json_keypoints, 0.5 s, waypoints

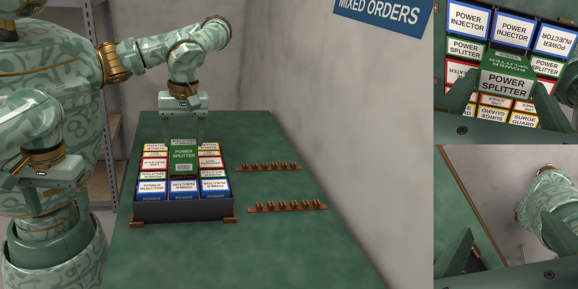R 381 -60 127, 1 0 -100, -76 -64 0, 86. L 412 237 188, 0 0 -100, -64 -77 0, 69. Base. Camera 910 -203 558, -58 65 -49, 73 68 5
{"right": {"points": [380.7, -60.3, 246.5, 421.9, -26.3, 126.7, 340.9, -94.5, 126.3]}, "left": {"points": [411.7, 236.0, 307.8, 383.3, 202.6, 187.7, 440.2, 270.6, 188.0]}, "base": [0.0, 0.0, 0.000]}

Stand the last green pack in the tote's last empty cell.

{"right": {"points": [380.6, -60.2, 246.5, 421.8, -26.1, 126.8, 340.8, -94.3, 126.3]}, "left": {"points": [412.1, 234.4, 272.4, 385.6, 202.3, 152.3, 439.4, 266.8, 152.5]}, "base": [0.1, 0.0, 0.000]}
